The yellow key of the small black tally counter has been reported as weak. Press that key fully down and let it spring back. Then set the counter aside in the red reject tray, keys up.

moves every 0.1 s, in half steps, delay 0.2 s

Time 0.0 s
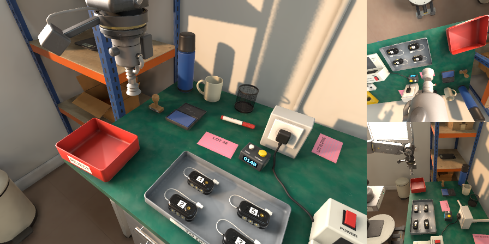C540 R480547326500600500416500555040e427495257

hold
B505500500
B518500500
B534499500
B545498500
B548499499
B541499499
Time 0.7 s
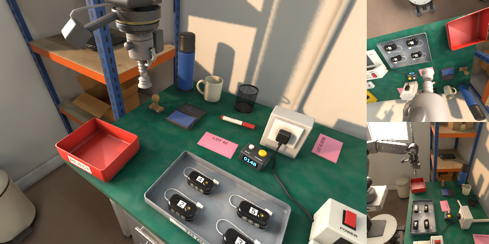C540 R488547337500600500417500555040e434495267

B526499500
hold
hold
hold
hold
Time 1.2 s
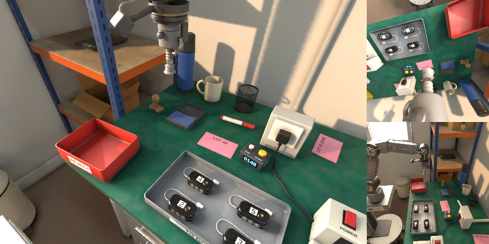C540 R494547347500600500417500555040e441495277

hold
hold
R502502501
R514512501
R531524504501500498500
R553540506503500497500
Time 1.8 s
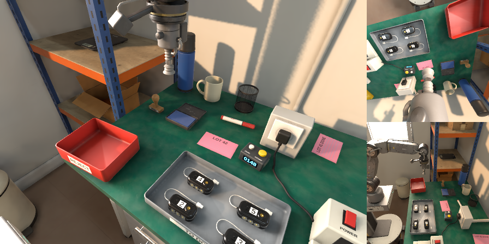C540 R495547347500600500417500555040e442496278

R568552508504500495500
R578560510502500494500
R580562510502500494500
R581562508504500495500
R579562508504500495500
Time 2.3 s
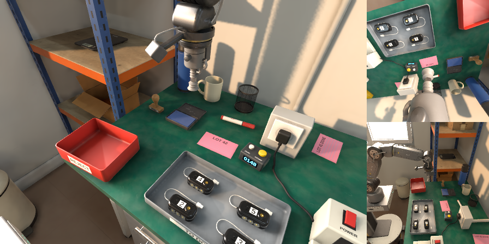C540 R512560349503600502417502555040e452502285

R579562508504500495500
R578562510504500495500
R581562508504500495500
R580560510504500495500
R579560508504500495500
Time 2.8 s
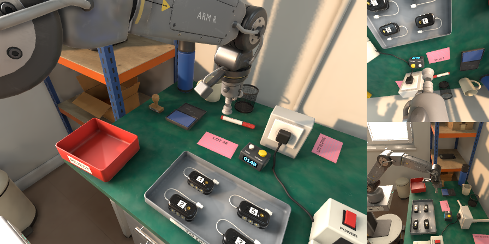C540 R534578351507600505417503555040e467514293

R578562510503500493500
R576560509503500493500
R572556509504500495500
R558544506503500497500
R539530505
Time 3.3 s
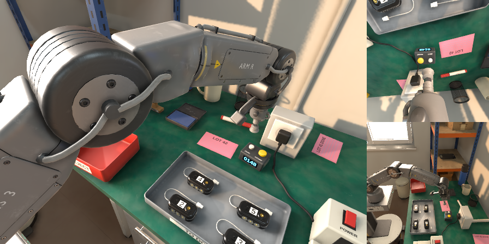C540 R555594354512599508417505555040e482534298

R523516503501500498500
R514510501
R506506500501500498500
hold
hold
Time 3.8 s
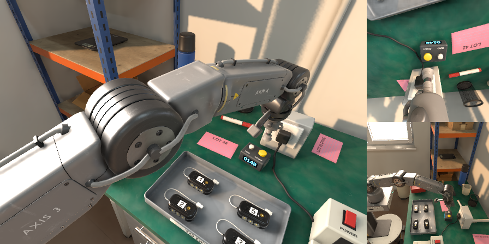C540 R564601355513599509417506555040e486544300

hold
R504518501
R507540505
R509558506
R509566506
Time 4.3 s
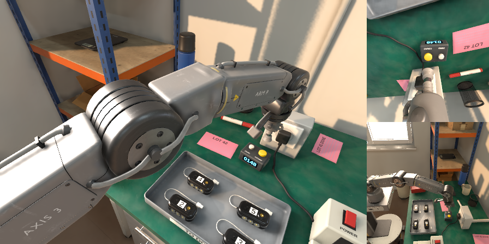C540 R564603355514599509417506555040e487546300

R509560506
R507546505
R503528503
R502516501
R500510500
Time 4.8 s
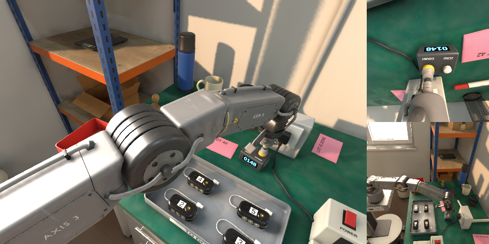C540 R566618356513599509417506555040e489556302

hold
hold
R496488499
R493472497499500502500
R479462498496500505500
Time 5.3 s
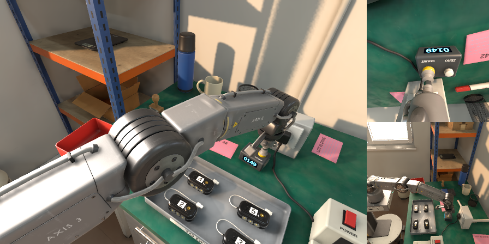C540 R566619356514599509417506555040e489556302

R468464498494500510500
R470474499493500512500
R478486502492500510500
R484494502495500507500
R489496500498500506500
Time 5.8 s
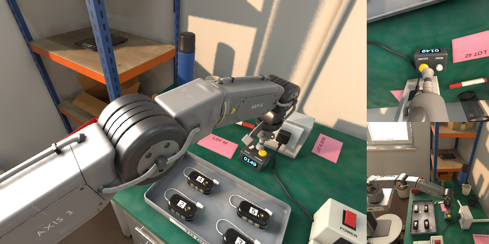C540 R560611356506600505417503555040e487551302

hold
R497500501
hold
hold
R502518501
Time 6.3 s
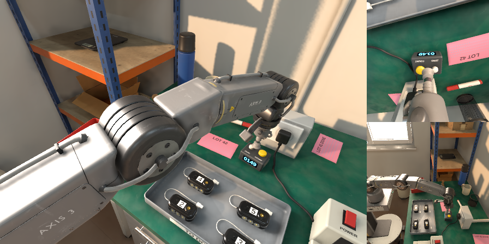C540 R558610356503600503417501555040e487551303

R502538501500500500460
R501544503
R501540503
R502528501
R500518500
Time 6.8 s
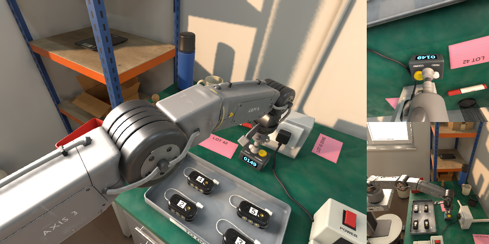C540 R558617356503600503417501555040e488556303

R500508500
hold
hold
R498490499
R498472499
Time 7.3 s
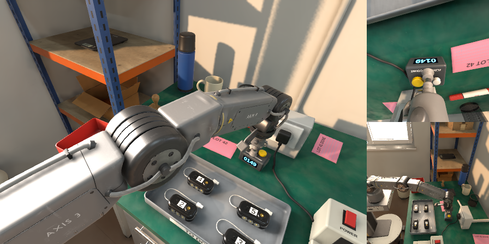C540 R559620357503600503417501555000e488557303

R496448500
R489438500
R487446501
R491462501
R494476500
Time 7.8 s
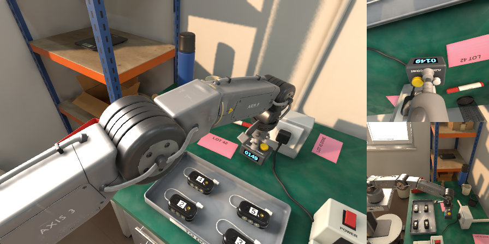C540 R557609357503600503416501555000e486548303

R496484499
hold
R500498500
hold
hold
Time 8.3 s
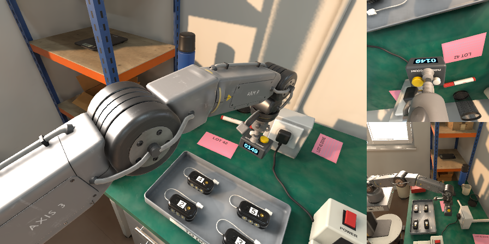C540 R556605357503600503416501555000e485546302

R480494501
R455490504
R425486505
R404484503
R395480503
R393482505
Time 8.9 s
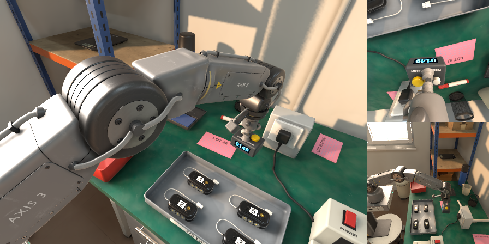C540 R544603357503600503416501555000e475529301

R393486505
R393486505
R393488505
R393488505
R393490505
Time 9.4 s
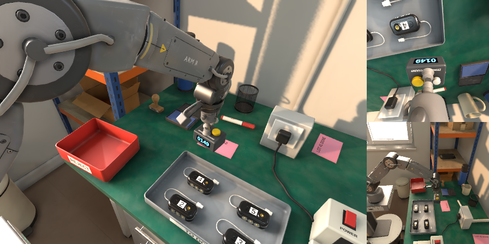C540 R514599358504600503417501555000e458511297

R393492505
R393496505
R393496505
R393498505
R391498504
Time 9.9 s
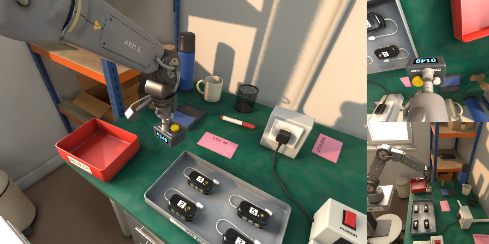C540 R484597359503600503417501555000e444502292

R393498505
R393498505
R393500505
R395504505
R401520506
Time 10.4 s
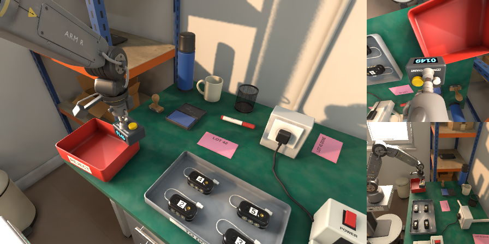C540 R454597361503600503417501555000e433498289

R414540505
R449564503
R480578501500500500500
R496568499
R500548500
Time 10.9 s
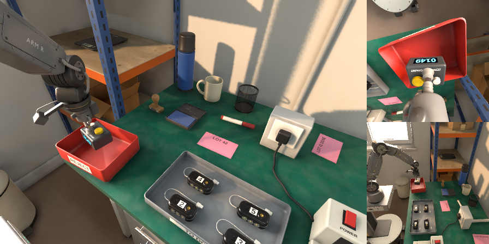C540 R433609362503600503417501555000e429502297

R501528498
R500516500
R500506500
hold
hold
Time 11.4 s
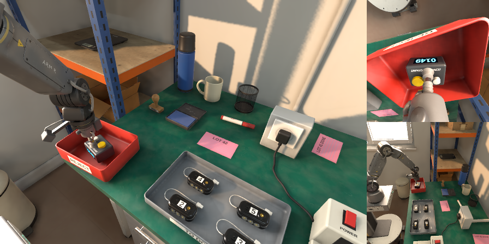C540 R433618362503600503417501555000e429505301

R500504500500500500530
hold
hold
hold
hold
hold
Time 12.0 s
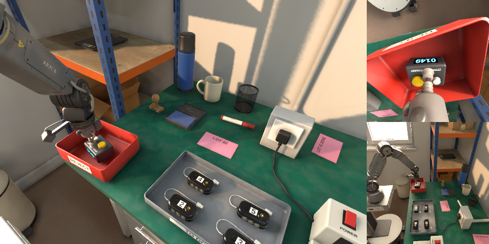C540 R433619362503600503417501555040e429505301

R500490500
R501474498
R500454496
R499434493
R499420487
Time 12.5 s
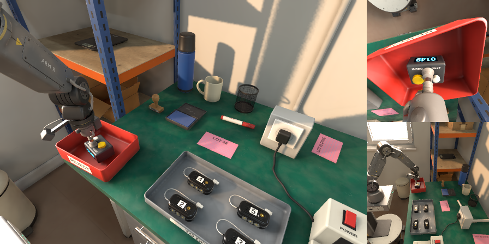C540 R433615361503600503416501555040e429502298

R499410482
R498418484
R498438488
R501462492
R500478494
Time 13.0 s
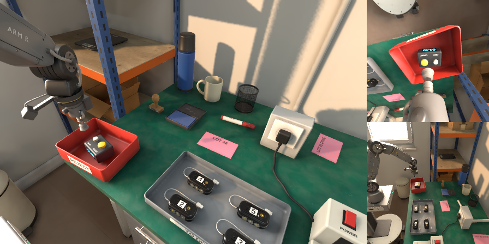C540 R433593358503600503417501555040e427495283

R499488497
hold
hold
hold
hold
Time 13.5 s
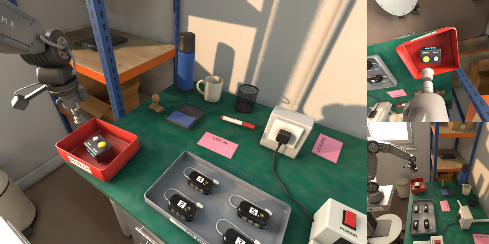C540 R433589357503600503417501555040e426494280

hold
hold
hold
hold
hold
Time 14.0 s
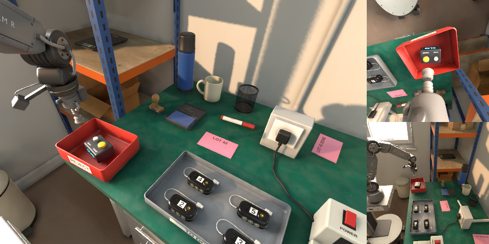C540 R433589357503600503417501555040e426494281

hold
hold
hold
hold
hold
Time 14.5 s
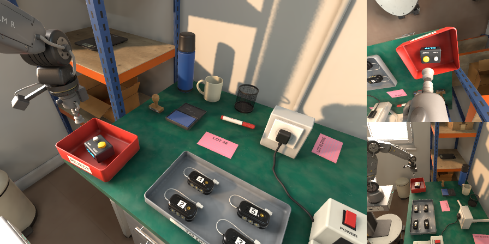C540 R433589357503600503417501555040e426494281

done
